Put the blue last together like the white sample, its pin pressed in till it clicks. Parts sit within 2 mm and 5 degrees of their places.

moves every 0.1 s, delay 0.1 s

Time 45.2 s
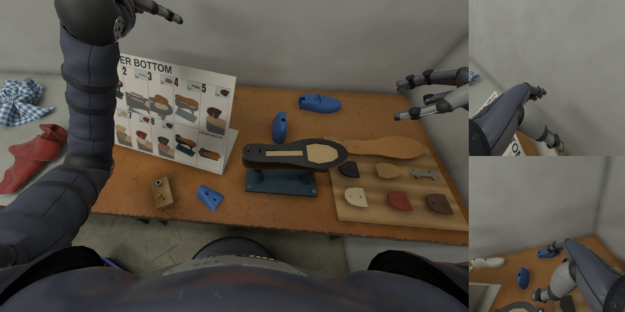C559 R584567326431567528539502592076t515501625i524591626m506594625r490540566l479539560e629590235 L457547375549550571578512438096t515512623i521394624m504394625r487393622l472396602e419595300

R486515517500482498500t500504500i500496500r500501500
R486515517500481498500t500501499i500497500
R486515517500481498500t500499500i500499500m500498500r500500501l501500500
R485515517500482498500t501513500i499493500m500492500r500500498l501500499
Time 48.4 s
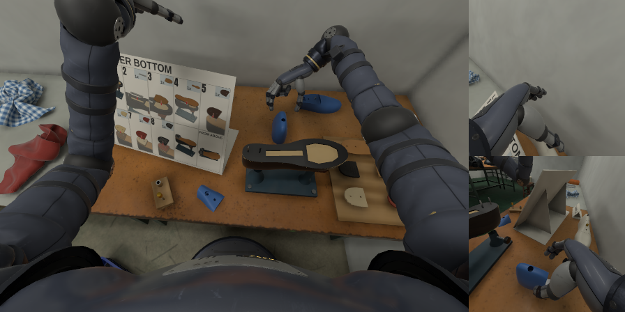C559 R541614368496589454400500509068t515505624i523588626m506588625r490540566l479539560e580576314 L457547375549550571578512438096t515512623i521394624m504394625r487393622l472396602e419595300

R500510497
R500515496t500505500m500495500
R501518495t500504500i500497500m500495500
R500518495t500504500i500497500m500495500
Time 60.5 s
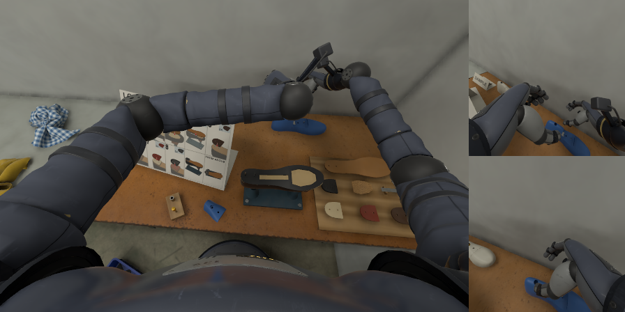C559 R559627398451587500500500600058t515510624i523583626m506583625r490540566l479540559e600592295 L541595368555566551568500426070t515496624i521411625m504411625r488410622l473408608e453573316

R500485500e499481500 L500485500e499482499
R499492500e499488500 L500491500e499489499
hold
hold
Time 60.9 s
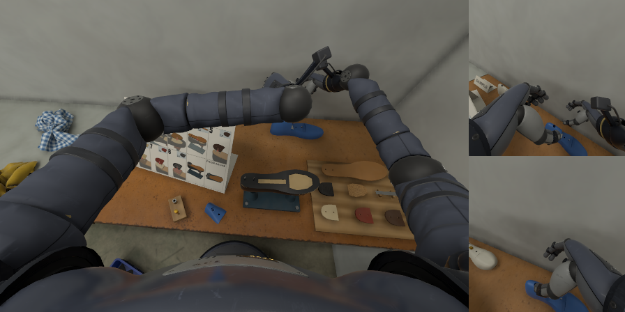C559 R559628398451587500500500600058t515510624i523583626m506583625r490540566l479540559e599592295 L541597368555566551568500426070t515496624i521411625m504411625r488410622l473408608e453574316

hold
hold
hold
R501495491500501502500
R502491482500503505500
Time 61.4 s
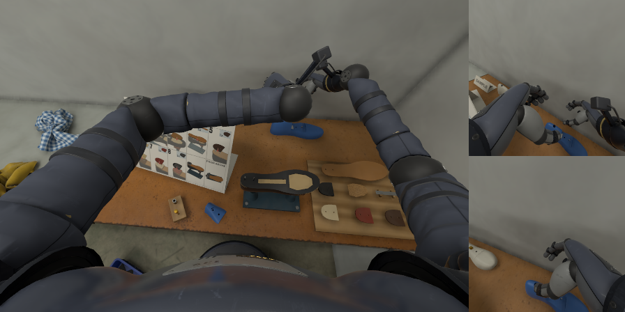C559 R559628397451587501500500600058t515510624i523583626m506583625r490540566l479540559e601593294 L541597368555566551568500426070t515496624i521411625m504411625r488410622l473408608e453574316

R503488470500506509500
R503485462501508511500
R503487466501506509500
R501491476501504507500
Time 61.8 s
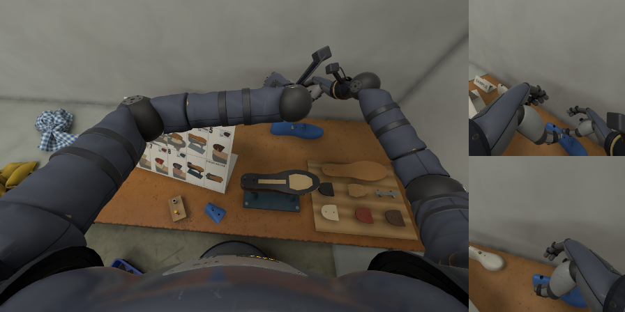C559 R560623384440580506510499600058t515510624i523583626m506583625r490540566l479540559e611597279 L541597368555566551568500426070t515496624i521411625m504411625r488410622l473408608e453574316

R499496489500502504500
R499499498
hold
hold
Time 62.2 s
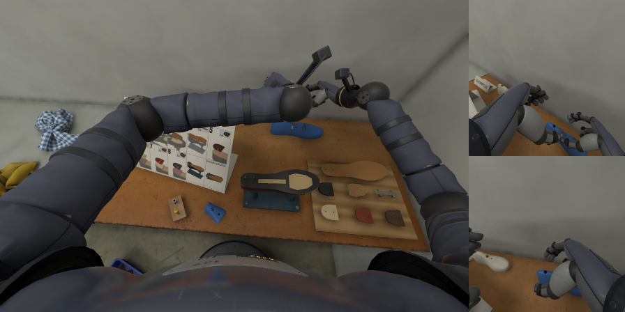C559 R560621380437577508513500599058t515510624i523583626m506583625r490540566l479540559e613597276 L541597368555566551568500426070t515496624i521411625m504411625r488410622l473408608e453574316

R500499499 B499500500
B491500500
B478500500
B463500500
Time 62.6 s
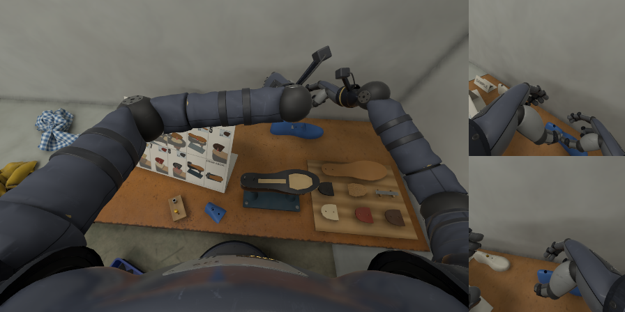C560 R560621379437577508512500599058t515510624i523583626m506583625r490540566l479540559e613597273 L541597367555567550568500426070t515496624i521411625m504411625r488410622l473408608e453574313

B451500499
B445500499
B444500499
B448500500
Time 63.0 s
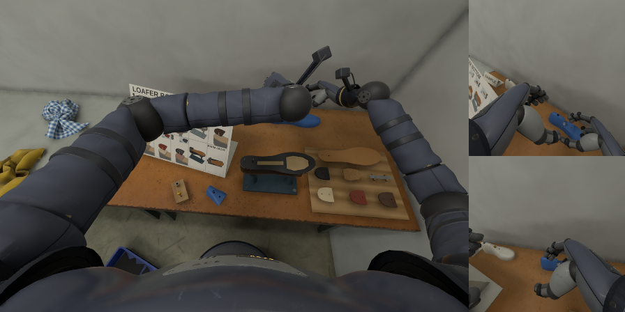C559 R560620380437577508512500599058t515510624i523583626m506583625r490540566l479540559e613597274 L541596368555566551568500426070t515496624i521411625m504411625r488410622l473408608e453574314

B457500500
B471500500
B487500500
hold
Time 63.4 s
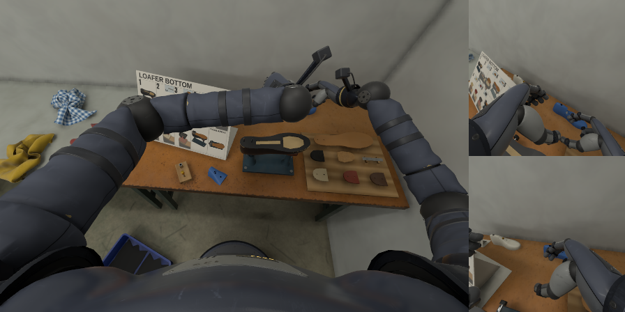C559 R560620381437577508512499599058t515510624i523583626m506583625r490540566l479540559e613597278 L541596368555566551568500426070t515496624i521411625m504411625r488410622l473408608e453574317

hold
hold
hold
hold
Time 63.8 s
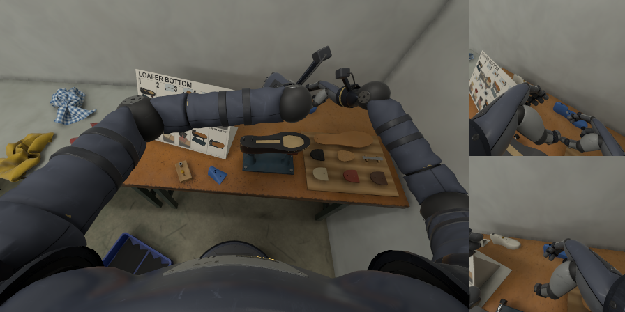C559 R560621380437577508512500599058t515510624i523583626m506583625r490540566l479540559e613597275 L541597368555566551568500426070t515496624i521411625m504411625r488410622l473408608e453574315

hold
hold
hold
R496503494500501501500t500494500i500506500m500506500
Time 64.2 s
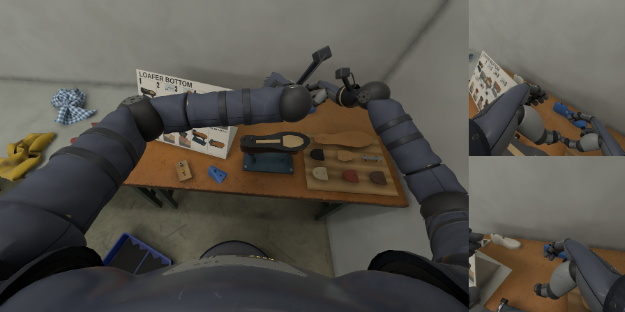C559 R560621380437577508512500599058t515510624i523583626m506583625r490540566l479540559e613597276 L541597368555566551568500426070t515496624i521411625m504411625r488410622l473408608e453574316

R491505485500502502500
R488508471501503503500i500505500
R488509460501504504500
R490508453501505505500
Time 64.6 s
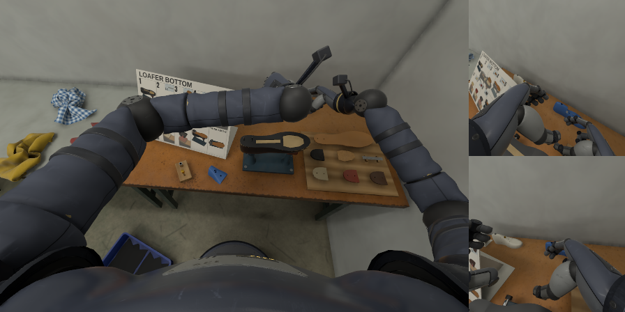C559 R556623371435575511516500599069t515505625i524589626m506589625r490540566l479540559e616600266 L541596368555566551568500426070t515496624i521411625m504411625r488410622l473408608e453574316

R493507450501505505500
R494506448501505504500
R493506448500504504500
R490507449500504503500
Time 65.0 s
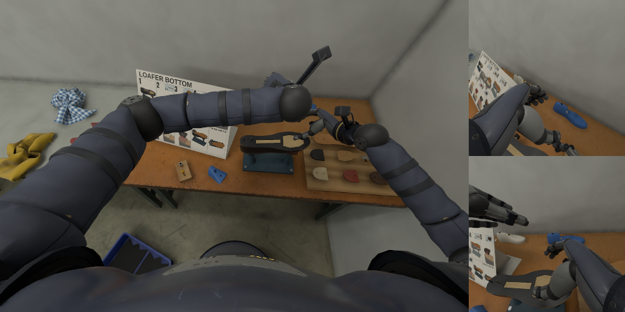C559 R554626350431570517524500597070t515504625i524589626m506589625r490540566l479540559e620601245 L541596368555566551568500426070t515496624i521411625m504411625r488410622l473408608e453574316

R487510451500505502500
R481513455500505501500
R474516460500504500500
R467519468499505498500
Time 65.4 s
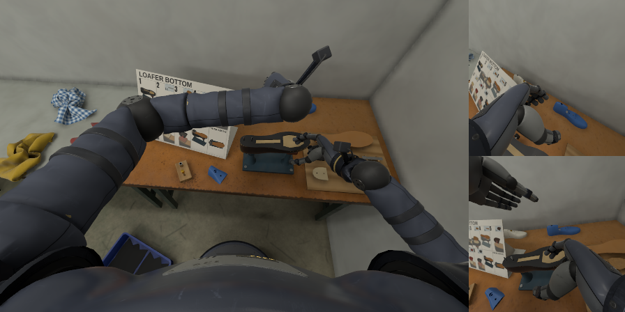C559 R547630329431569523531500595070t515504625i524589626m506589625r490540566l479540559e613607224 L541596368555566551568500426070t515496624i521411625m504411625r488410622l473408608e453574316

R462521475498505497500
R458522485498505496500
R455524494498505495500
R454524501498505495500
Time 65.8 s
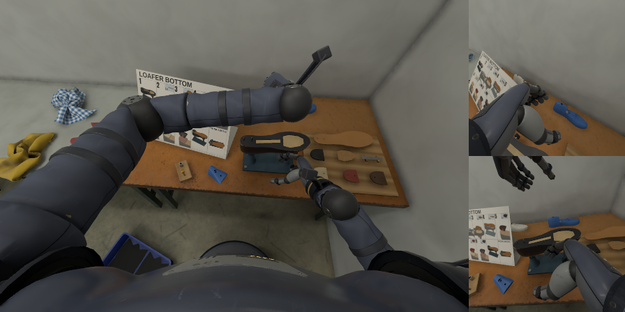C559 R531640320436572527538500592070t515504625i524589626m506589625r490540566l479540559e589620215 L541596368555566551568500426070t515496624i521411625m504411625r488410622l473408608e453574316

R454523506497505494500e446519510
R454523511496505493500e462516525
R455522514496505492500e472514537
R456522517495505492500e476512545
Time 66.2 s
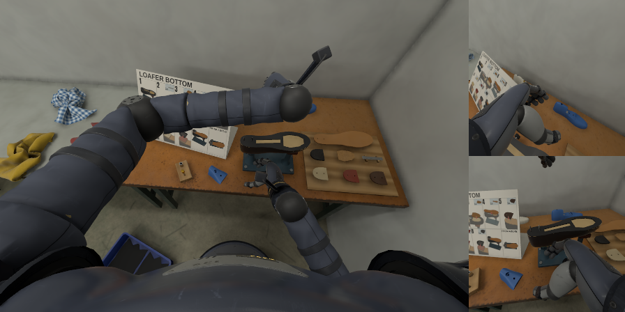C559 R512650323445579528545500589070t515504625i524589626m506589625r490540566l479540559e570627223 L541596368555566551568500426070t515496624i521411625m504411625r488410622l473408608e453574316

R457521518495505492500e477508551
R457521520495504492500e477504555
R458521521495503492500e471500550
R463521520497502494500e470497540
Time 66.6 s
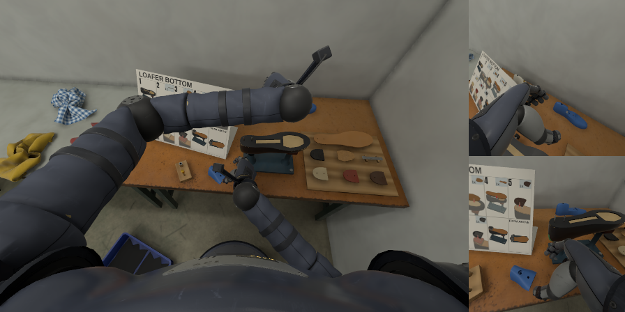C559 R493660331457587525552500586070t515504625i524589626m506589625r490540566l479540559e558629245 L541596368555566551568500426070t515496624i521411625m504411625r488410622l473408608e453574316

R469520517498502497500e478495534
R480517512e489495526
R490511507e497497516
R496505502e500499507
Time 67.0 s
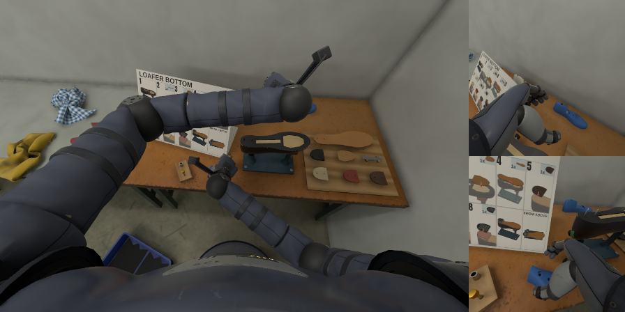C559 R482668337462589524554500584070t515504625i524589626m506589625r490540566l479540559e552628256 L541597368555566551568500426070t515496624i521411625m504411625r488410622l473408608e453574316

hold
hold
R500500500
R500501500t500504500i500497500m500496500
R500505500t500505500i500496500m500495500
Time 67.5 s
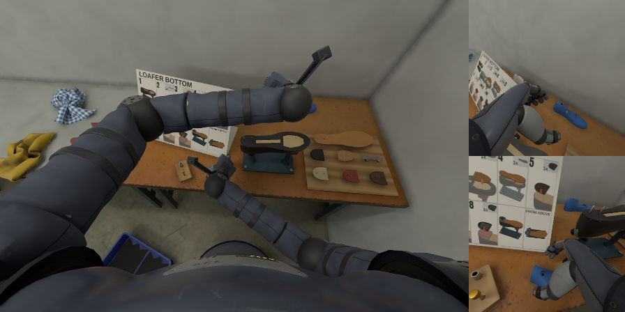C559 R481669337462589524554500584070t515504625i524589626m506589625r490540566l479540559e552628257 L541596368555566551568500426070t515496624i521411625m504411625r488410622l473408608e453574316

R499510501t500505500i500496500m500495500e503498507
R498514502t500504500i500496500m500495500e504497512
R498516503t500504500i500496500m500495500e502498510
R497516502t500504500i500496500m500495500e501498510
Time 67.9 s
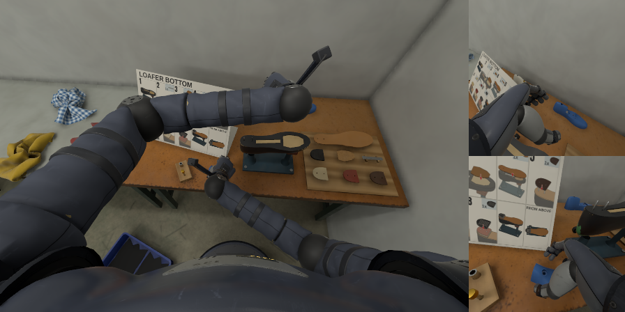C559 R480674338462589524554500584058t515510625i523584626m506582625r490540566l479540559e552627260 L541596368555566551568500426070t515496624i521411625m504411625r488410622l473408608e453574316

R497514501t500504500i500495500m500495500e502497512
R499510501t500504500i500495500m500495500e501497509
R499507501t500504500i500495500m500495500
Rt500504500i500495500m500495500
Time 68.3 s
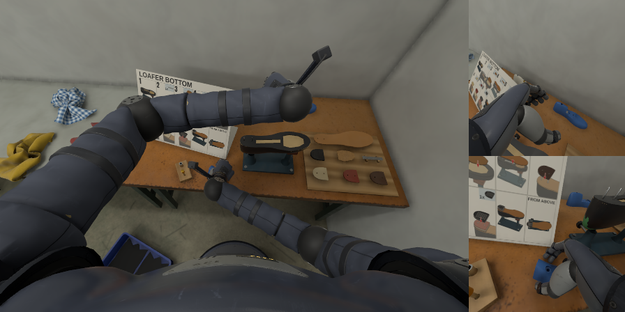C559 R479679339462589524554500584047t515515625i523578626m506576625r490540566l479540559e552626263 L541596368555566551568500426070t515496624i521411625m504411625r488410622l473408608e453574316

Rt500504500i500495500m500495500
Rt499500500i500494500m500499500
Ri500494500
Ri500494500
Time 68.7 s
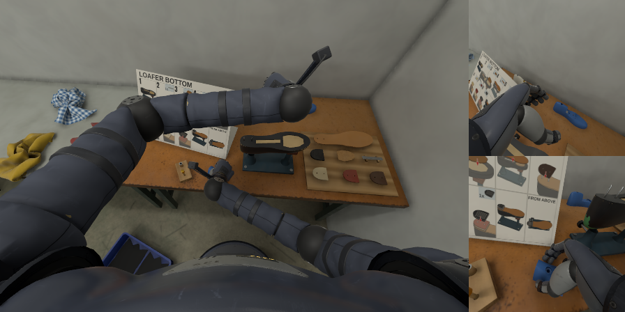C559 R479680339462589524554500584041t515516625i523571626m506574625r490540566l479540559e552626264 L541597368555566551568500426070t515496624i521411625m504411625r488410622l473408608e453574316

Ri500494500
R500501500t500505499i500498499m500498499
Rt501512499i500497499m500495499r500500498l500500499
Rt501518497i499494498m500493498r500500497l500500497
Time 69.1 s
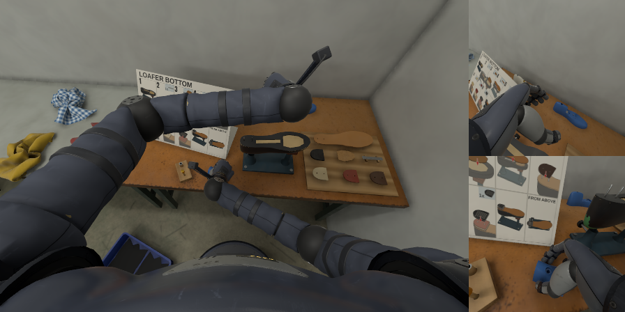C559 R479680339462589524553500585039t515517624i524568626m506573625r490540565l479540559e552626264 L541597368555566551568500426070t515496624i521411625m504411625r488410622l473408608e453574316

Rt501517497i499492498m500493498r500500497
Rt501517497i499491498m500492498r500500497l501500498
Rr500500497l501501498
Rr500500497l501501498
Rr500500497l500500498
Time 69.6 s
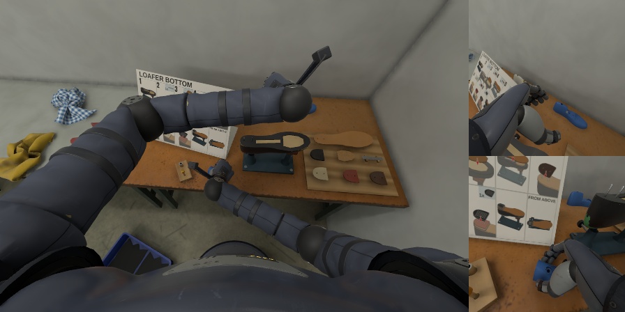C559 R479680339462589524553500584037t515518624i524568626m507573625r490540561l479540555e552626264 L541597368555566551568500426070t515496624i521411625m504411625r488410622l473408608e453574316

R500500500r500500497l500500498 L499499500
R500496500 L495495498499500501500
R499490500r500501498l500501498 L490489495498501502500
R497479502 L483480491497502503500
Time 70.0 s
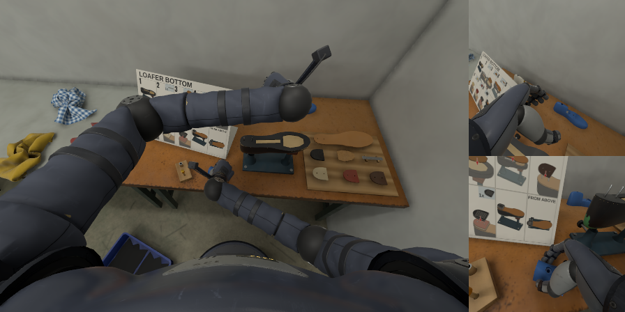C559 R479679339462589524554501584037t515518624i524568626m507573625r491540558l479541553e552626263 L539595367555567550568500426070t515496624i521411625m504411625r488410622l473408608e451573317

R495468504500500499500 L475473489497502504500
R494458505m499492498r499501499l500501499e500495516 L471469487497502504500e476483505
R495454505499500499500e503492524 L470468486498502503500e474482504
R500452503e503493519 L470467486499502500500e473485502
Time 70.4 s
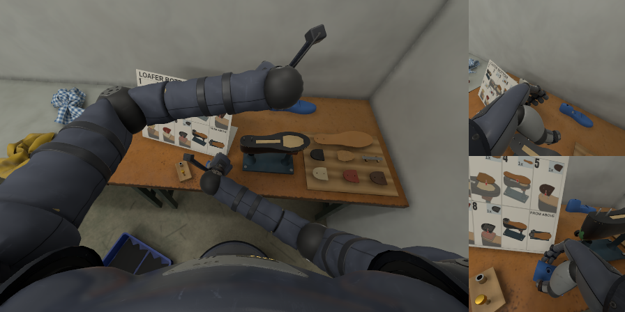C559 R477664340463590524554500584037t515518624i524568626m506573625r490541556l478542551e553624269 L529584362553572545565500424070t515496624i521411625m504411625r488410622l473408608e441566319

R504452501t502517497r500502499e502495512 L471467485501502498500e471489500
R509452498e503496509 L472469485503502497500e471491498
R511452497e504496509 L473471486503502496500e472492497
R512454496501500501500e504496509 L480478489503502496500
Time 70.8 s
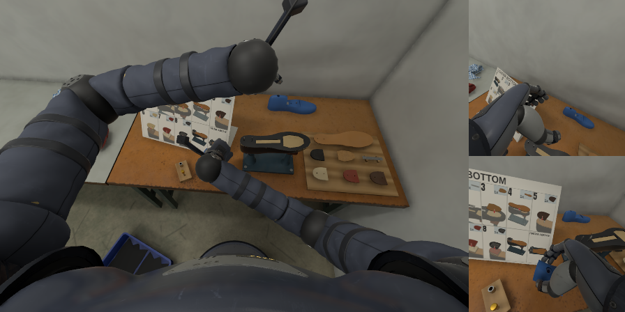C559 R480643340463590523554500584037t515518624i524568626m506572625r490543556l478542551e554622273 L517570355556569546563500422070t515496624i521411625m504411625r488410622l473408608e429562318

R511458497e502496509 L487486493502501497500
R509468498e500497507 L494493497
R506478499e499497506
R503489499
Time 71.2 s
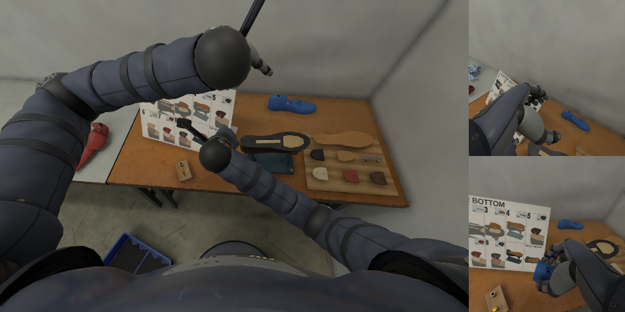C559 R484627339462589524553500584037t516518624i524568626m506572625r490543556l478542551e555621277 L512564353559566546562500422070t515496624i521411625m504411625r488410622l473408608e425561317

Rt501512498i499493498m500495499
hold
hold
hold
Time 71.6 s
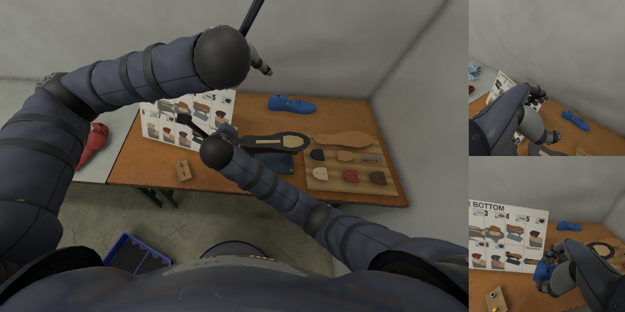C559 R484625339462589524554500584037t515518624i524568625m506573625r490543556l478542551e555620277 L512564353559566546562500422070t515496624i521411625m504411625r488410622l473408608e425561317

hold
R500500500
hold
R500500500
hold
R500500500
hold
B500500494
B500500484
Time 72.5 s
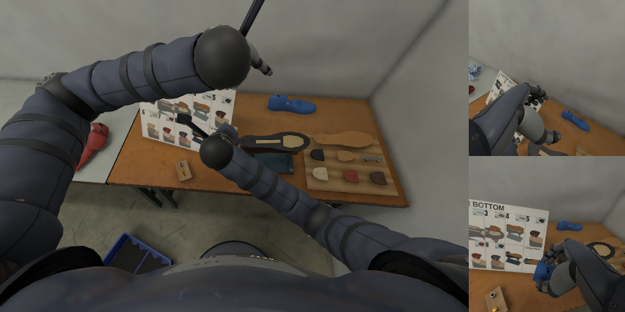C559 R484626339462589524554500584037t515518624i524568625m506573625r490543556l478542551e555621277 L512564353559566546562500422070t515496624i521411625m504411625r488410622l473408608e425561317

B500500472
R502500500500501501500 L502500500 B500500461
L503500500 B500500451
R502499500 B500500442
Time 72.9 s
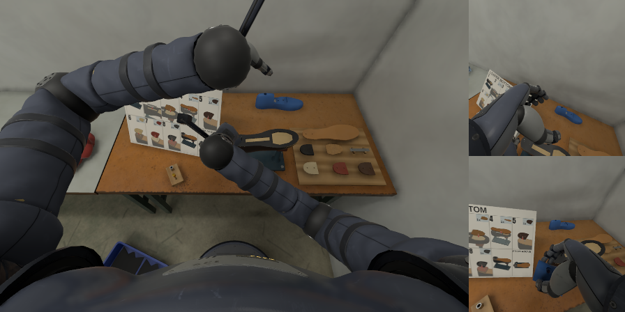C559 R484626339462589524554501584037t515518624i524568625m506573625r490543556l478542551e555621276 L512564353559566546562499422070t515496624i521411625m504411625r488410622l473408608e425561317

B500500435
B500500429
R501500500 B500500425
L501500499 B500500422
